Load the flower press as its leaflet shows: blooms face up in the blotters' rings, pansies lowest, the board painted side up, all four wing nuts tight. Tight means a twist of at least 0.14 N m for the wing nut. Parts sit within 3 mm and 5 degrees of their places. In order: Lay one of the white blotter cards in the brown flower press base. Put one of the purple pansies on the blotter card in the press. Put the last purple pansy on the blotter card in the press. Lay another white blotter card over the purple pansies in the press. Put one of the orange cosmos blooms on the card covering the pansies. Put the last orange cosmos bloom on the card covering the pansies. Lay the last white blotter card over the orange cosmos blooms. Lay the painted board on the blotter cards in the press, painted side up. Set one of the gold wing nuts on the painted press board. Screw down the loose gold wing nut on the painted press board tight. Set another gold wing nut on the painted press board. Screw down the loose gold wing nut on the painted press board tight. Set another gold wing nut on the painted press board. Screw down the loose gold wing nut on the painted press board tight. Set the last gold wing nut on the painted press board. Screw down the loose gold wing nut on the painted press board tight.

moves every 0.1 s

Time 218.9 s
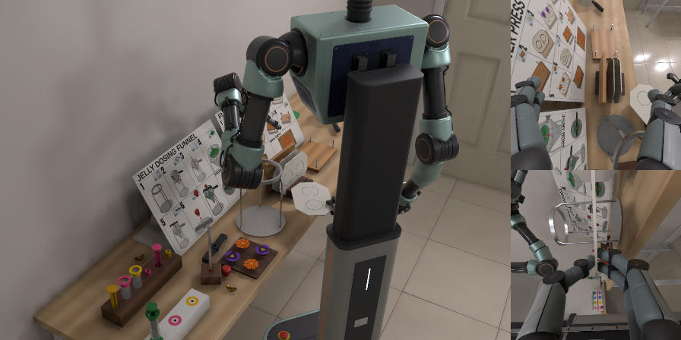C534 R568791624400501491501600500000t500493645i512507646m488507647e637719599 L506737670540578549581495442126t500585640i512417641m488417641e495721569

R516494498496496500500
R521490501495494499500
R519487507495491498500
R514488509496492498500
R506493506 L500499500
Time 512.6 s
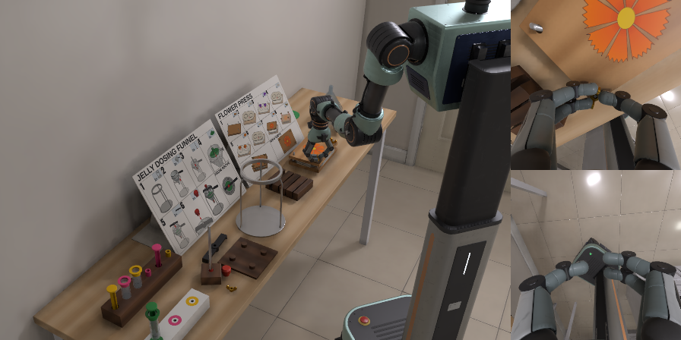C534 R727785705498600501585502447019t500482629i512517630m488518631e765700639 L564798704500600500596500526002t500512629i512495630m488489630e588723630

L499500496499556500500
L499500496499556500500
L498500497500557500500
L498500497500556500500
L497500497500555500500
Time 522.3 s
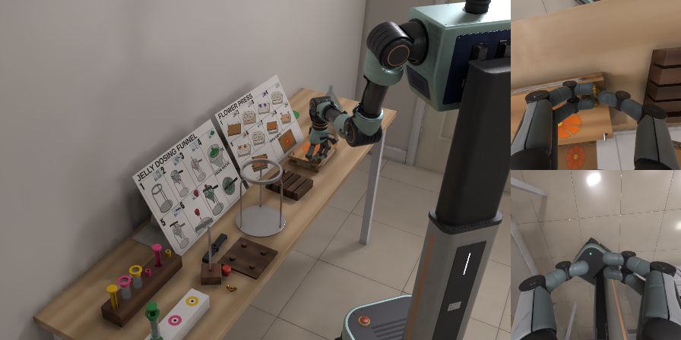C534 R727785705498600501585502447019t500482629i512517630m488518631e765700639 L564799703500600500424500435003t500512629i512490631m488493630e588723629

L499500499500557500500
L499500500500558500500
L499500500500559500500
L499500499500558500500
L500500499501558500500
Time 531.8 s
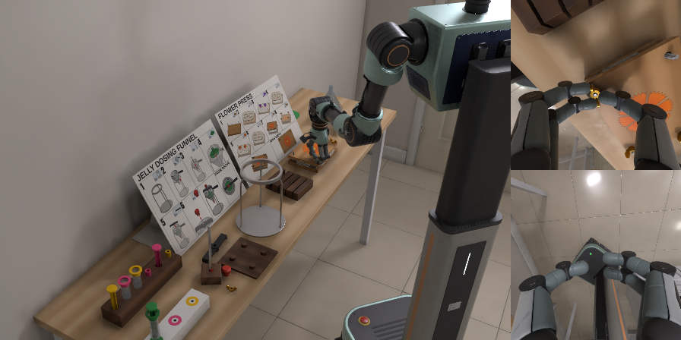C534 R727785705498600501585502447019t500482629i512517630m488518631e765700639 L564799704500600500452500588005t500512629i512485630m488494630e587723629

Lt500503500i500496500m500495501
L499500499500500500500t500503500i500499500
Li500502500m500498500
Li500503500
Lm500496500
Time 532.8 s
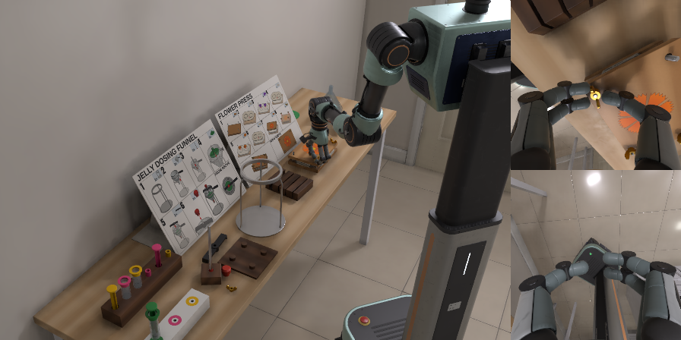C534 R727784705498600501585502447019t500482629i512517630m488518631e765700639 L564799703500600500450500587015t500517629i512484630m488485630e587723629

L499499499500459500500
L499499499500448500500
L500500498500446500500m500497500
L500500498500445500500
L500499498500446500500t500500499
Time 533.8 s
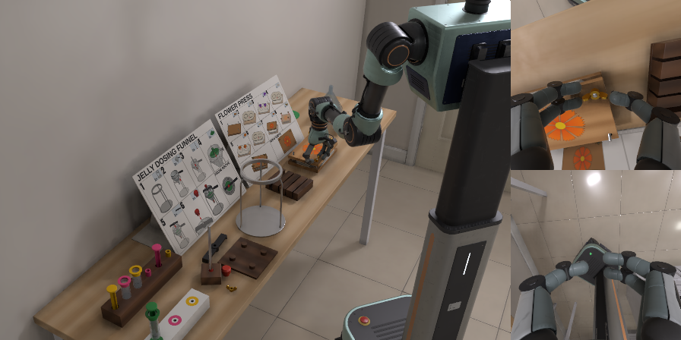C534 R727784705498600501585502447019t500482629i512517630m488518631e765700639 L563799703500600500432500427035t500527629i512474631m488474630e587723629

L500499499500447500500t500496500i500504500m500504500
L500499498500446500500t500495500i500505500m500505500
L500499498500445500500t500500501i500501500m500501500
L500500499500446500500t500498499i500502499m500501499
L500499499500446500500t500495497i500504498m500504498
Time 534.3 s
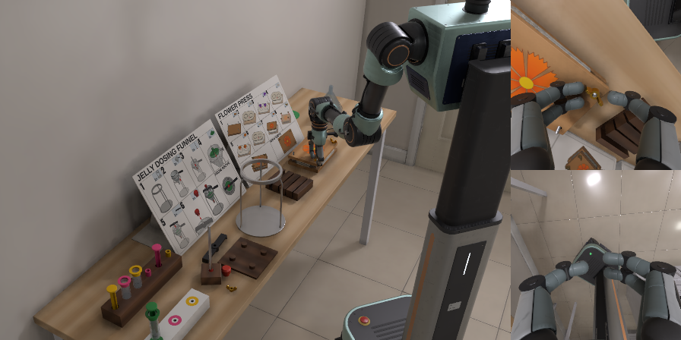C534 R727784705498600501585502447019t500482629i512517630m488518631e765700639 L564799703500600499523499403030t500524629i512477630m488477630e587723629

L500499500500447501500t500491496i500507497m500507497
L500499499500446501500t500499501i500502501m500502501
L500499500501445500500t500499503i500503502m500503502
L500500499501450500500t500500503i500503502m500503502
L500500499500467500500t500498501i500504501m500504501
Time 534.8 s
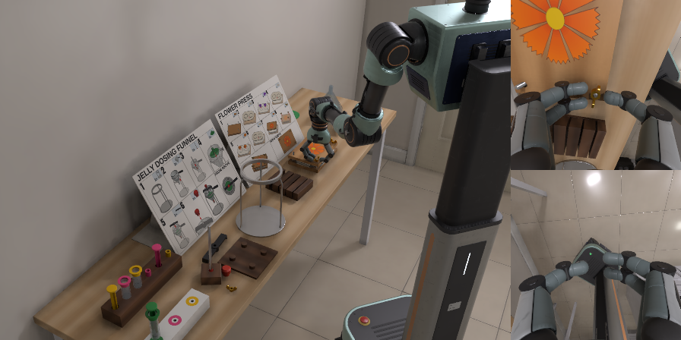C534 R727785705498600501585502447019t500482629i512517630m488518631e765700639 L564799703500600500590500456020t500519629i512482630m488482630e588723629

Lt500496500i500505500m500505500
L499499499500498500500t500496500i500505500m500505500
L500499499t500496500i500505500m500500499
Lt500496500i500505500m500499500
Lt500496500i500505500
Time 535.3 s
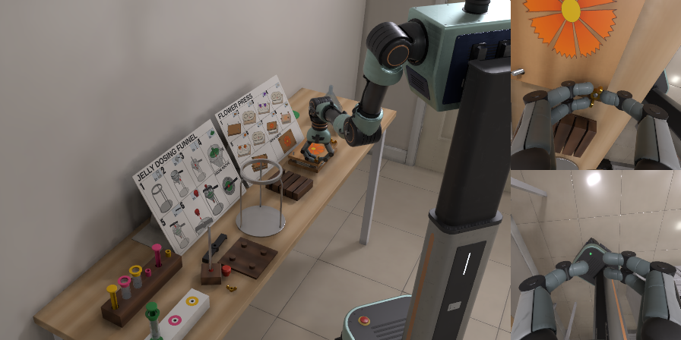C534 R727784705498600501585502447019t500482629i512517630m488518631e765700639 L564799703500600500597500474009t500514630i512489631m488485631e588723629

Lt500501500i500505500
Lt500501499i500503499
Lt500497497i500502498m500504498
Lt500493496i500504497m500506497
Lt500494497
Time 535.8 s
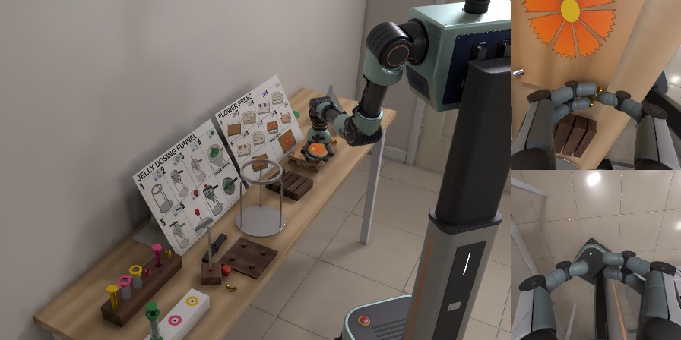C534 R727785705498600501585502447019t500482629i512517630m488518631e765700639 L564799703500600500597500474005t500512628i512493630m488486630e588723629

L499499499500504500500
L499499498500522500500
L499499498500541500500t500495498i500504498m500506498
L499500498500552500500t500494497i500505498
L498500498500555500500t500493496i500506497
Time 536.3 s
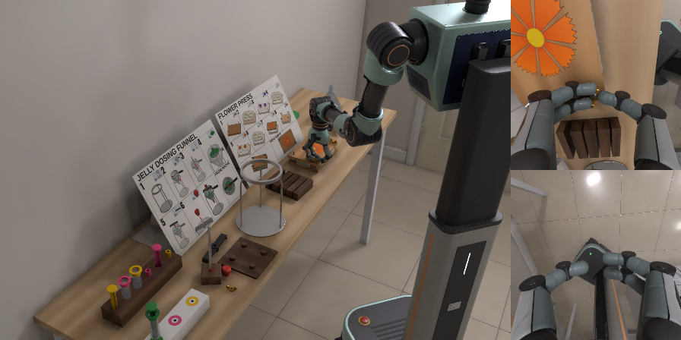C534 R727785705498600501585502447019t500482629i512517630m488518631e765700639 L564799703500600500565500424003t500511629i512493630m488488630e588723629

L498500498500555500500t500492495i500507496m500504498
L498500498500555500500t500491495
L498500499500553500500i500508496m500505498
L498500499500554500500
L498500499500554499500
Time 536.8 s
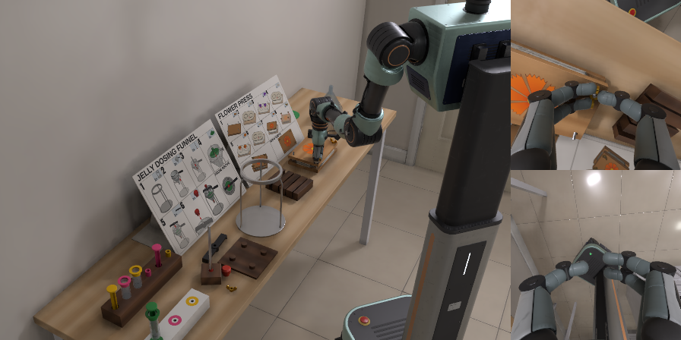C534 R727785705498600501585502447019t500482629i512517630m488518631e765700639 L564799703499600500482499402003t500511629i512493630m488488630e588723629

L498500500500554499500
L498500500500554500500
L499500500501555500500
L499500500501554500500
L499500500500555500500
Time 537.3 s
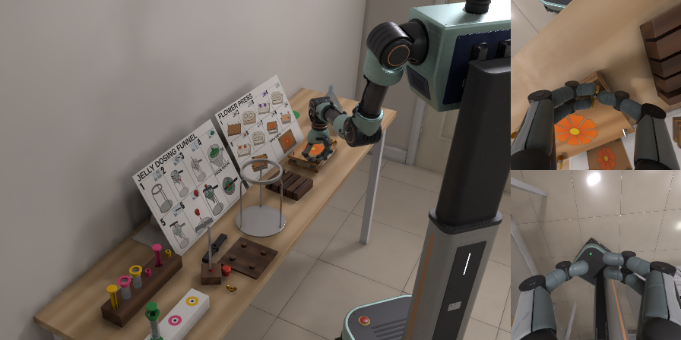C534 R727785705498600501585502447019t500482629i512517630m488518631e765700639 L563799703500600500408500460003t500511629i512493630m488488630e587723629

L500500500500555500500
L500500500500555499500
L500500500500554499500
L500500500500555500500
L501500500500554500500
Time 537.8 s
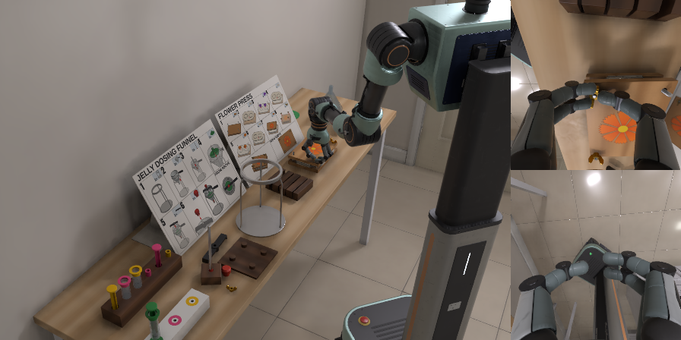C534 R727784705498600501585502447019t500482629i512517630m488518631e765700639 L563799703500600500422500563003t500511629i512493630m488488630e587723630

L501500499500550500500t500493496i500507497m500504498
L501500499500533500500t500498499i500502499m500501500
L501500499500513500500t500501500i500499500m500499500
Lt500502500i500498500m500498500
Lt500504500i500496500m500496500
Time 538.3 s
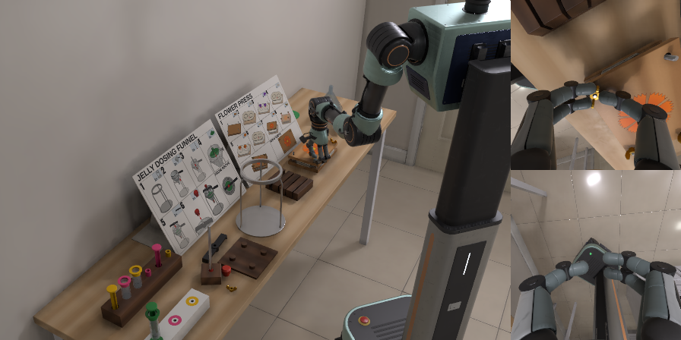C534 R727784705498600501585502447019t500482629i512517630m488518631e765700639 L563799703500600500453500588006t500513629i512492630m488487630e587723630

L500500499t500504500i500496500m500496500
Lm500499500
Li500495500
hold
hold
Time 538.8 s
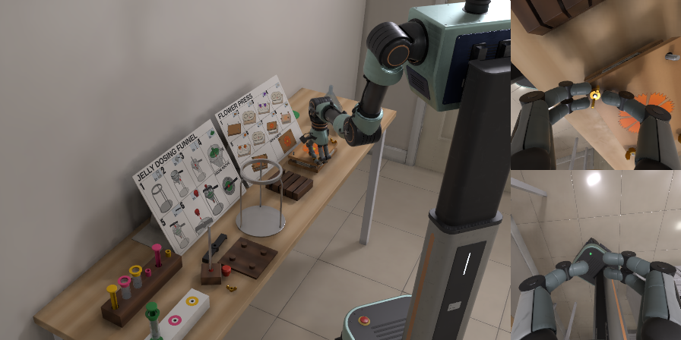C534 R727784705498600501585502447019t500482629i512517630m488518631e765700639 L564799704500600500452500588013t500516629i512486630m488485630e587723630

hold
L499499499500477500500t500504500i500496500m500496500
L499499498500453500500t500511500i500489500m500489500
L499499498500443500500
L499499498500442500500
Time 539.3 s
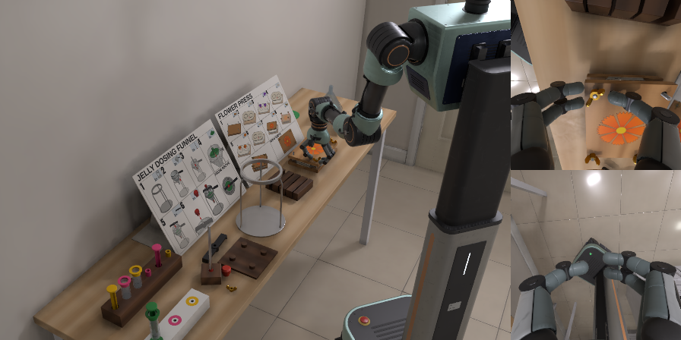C534 R727784705498600501585502447019t500482629i512517630m488518631e765700639 L563799703500600500410500543032t500525629i512476630m488476630e587723629

L499499499500443500500t500503501
L500499499501442500500
L500500499501442500500
L500500498500442500500
L500499498500442500500t500500499
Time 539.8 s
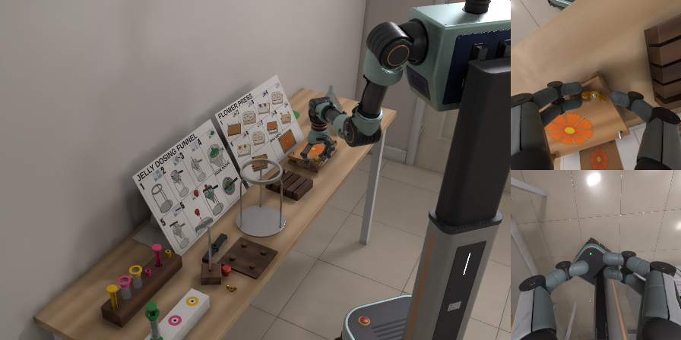C534 R727784705498600501585502447019t500482629i512517630m488518631e765700639 L563799703500600500419500442036t500527630i512474630m488474630e587723629

L500499499500442500500
L500499499500443500500
L500499499500443500500
L500499499500443500500
L500499499500442500500
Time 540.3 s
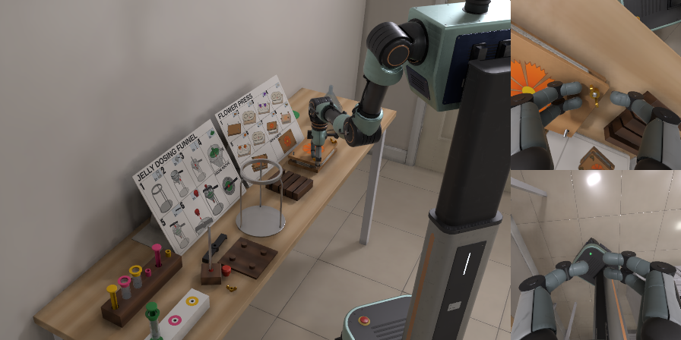C534 R727784705498600501585502447019t500482629i512517630m488518631e765700639 L563799703500600499498499400036t500527629i512474630m488474630e587723629

L500499499500442500500
L500500499501442500500
L500500499501442500500
L500499499500442500500
L500499500500442500500
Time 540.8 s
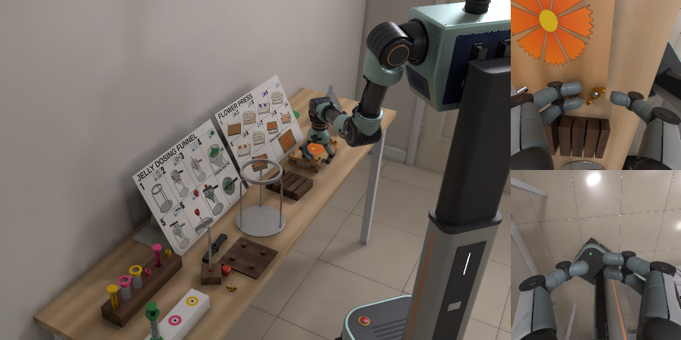C534 R727784705498600501585502447019t500482629i512517630m488518631e765700639 L564799703500600500591500459036t500527629i512474630m488474630e587723629

L500499500500442500500
L500499499500443500500
L500499499500442500500
L499500499500442500500
L499500499500442500500t500496500i500504500m500504500
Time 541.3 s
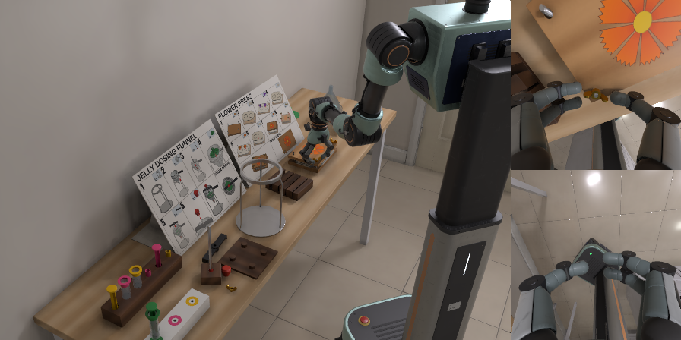C534 R727784705498600501585502447019t500482629i512517630m488518631e765700639 L564799703500600500581500559036t500527629i512474630m488474630e587723629

L499499500500443500500t500495500i500505500m500505500
L500499500500443500500t500491500i500509500m500508500
L500499499500442500500t500501500i500501500m500501500
L500499499500447500500t500497499i500503499m500503499
L499499499500466500500t500499500i500505500m500505500
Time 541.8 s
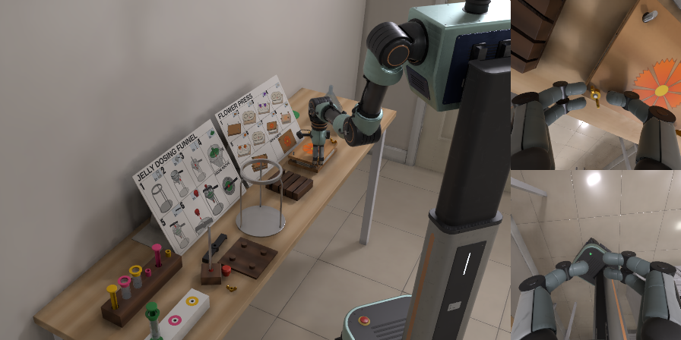C534 R727784705498600501585502447019t500482629i512517630m488518631e765700639 L564799703500600500496500600024t500521629i512480630m488480630e587723629

L499499499500486500500t500497500i500505500m500504500
Lt500497501i500504501m500504501
Lt500496500i500505500m500504500
Lt500496500i500505500m500505500
Lt500496500i500505500m500505500
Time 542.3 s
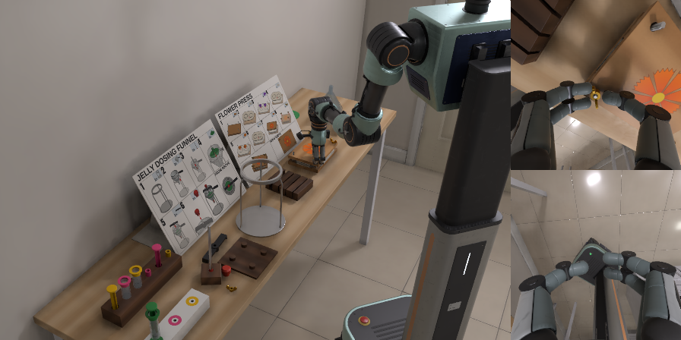C534 R727784705498600501585502447019t500482629i512517630m488518631e765700639 L563799703500600500490500600011t500516629i512488631m488487630e587723630

Lt500496500i500505500m500505500
Lt500496500i500500499m500505500
Lt500496500i500499499m500505500
Lt500501500m500505500
Lt500497497i500505498m500502498
Lt500492494i500509496m500506495
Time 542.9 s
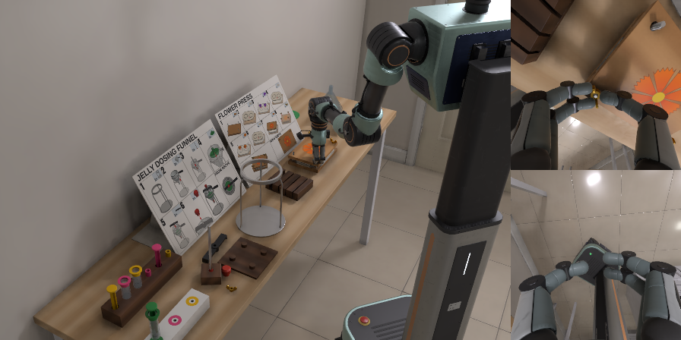C534 R727785705498600501585502447019t500482629i512517630m488518631e765700639 L564799703500600500491500600006t500514629i512488630m488493631e587723630

Lt500489493i500510495m500508494
L499500499500504500500t500492496i500507497m500505497
L499500499500522500500t500491496i500508497m500506498
L499500499500541500500t500491495i500508496m500507497
L500500499500552500500t500490494i500510495m500508496
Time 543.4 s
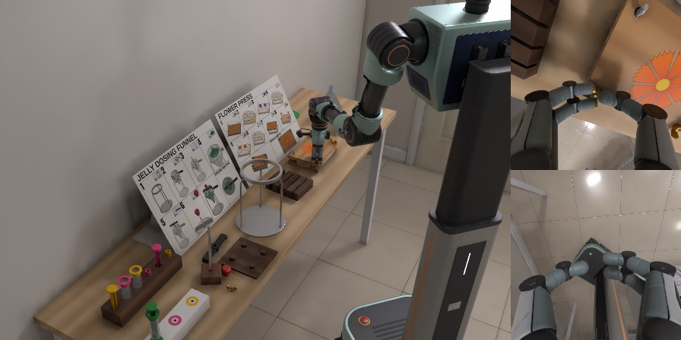C534 R727785705498600501585502447019t500482629i512517630m488518631e765700639 L564799703500600500521500598003t500512629i512490630m488493630e587723630

L500500499500553500500t500489493i500511494m500509495
L500500498500553500500t500488493
L500500498500553500500i500512494m500510495
L499500498500554500500t500489493i500510494m500509495
L499500498500554500500t500488493i500511494
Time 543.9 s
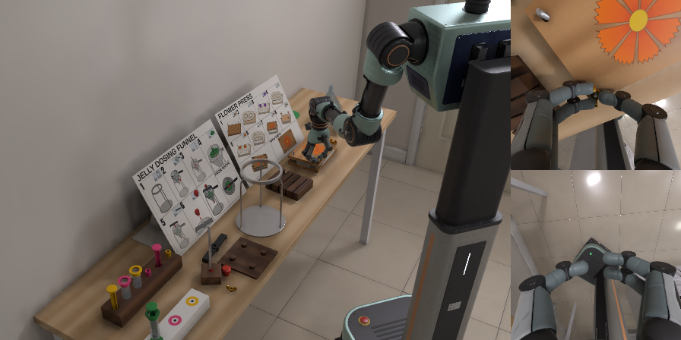C534 R727785705498600501585502447019t500482629i512517630m488518631e765700639 L564799703500600500593500537003t500512629i512491631m488493630e587723630

L499501498500554500500t500487492m500510494
L499501498500555500500
L499501498500554500500
L499501498500553500500
L499501498500554500500
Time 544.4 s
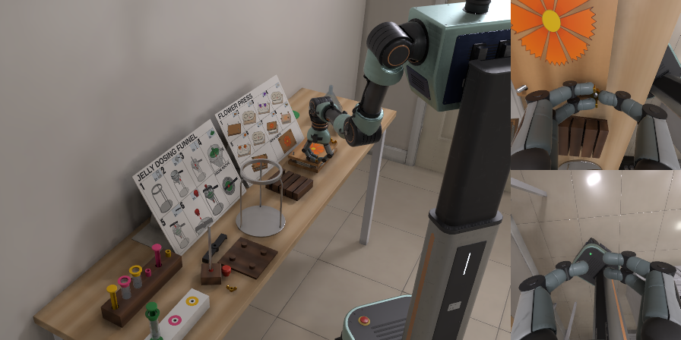C534 R727785705498600501585502447019t500482629i512517630m488518631e765700639 L564799703500600500583500444003t500512629i512491631m488493630e587723629

L499501498500553500500
L499501498500554500500
L499501498500554500500
L498501498500555500500
L498501498500554500500
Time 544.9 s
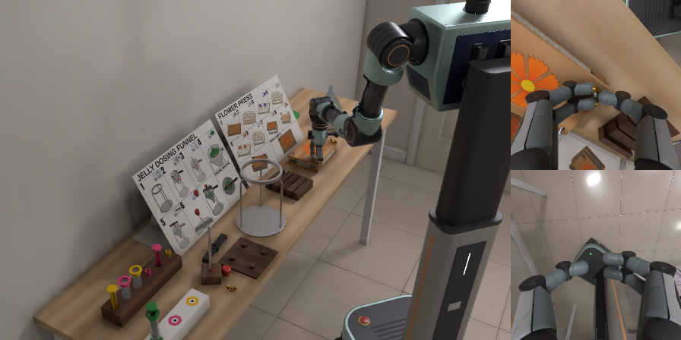C534 R727785705498600501585502447019t500482629i512517630m488518631e765700639 L564799703500600500500500400003t500512629i512491631m488493630e588723629

L498501498500554500500i500512493
L498501498500552500500
L498501498500545500500
L498501498500535500500
L499501498500527500500i500514492m500507496
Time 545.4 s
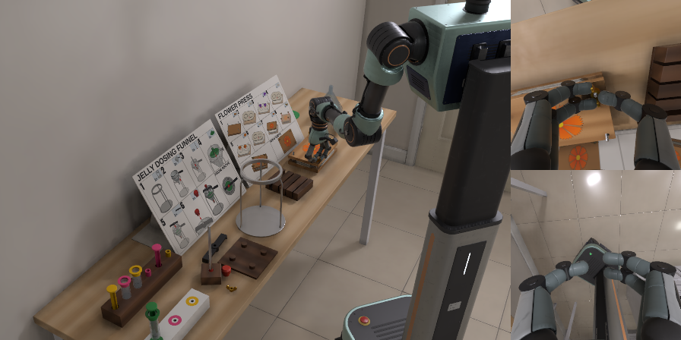C534 R727785705498600501585502447019t500482629i512517630m488518631e765700639 L564799703499600500429500430003t500512629i512488631m488495630e587723629

L499501498500520500500
L499501498500511499500i500516491
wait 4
Lt500488493i500518490m500505498
hold
hold
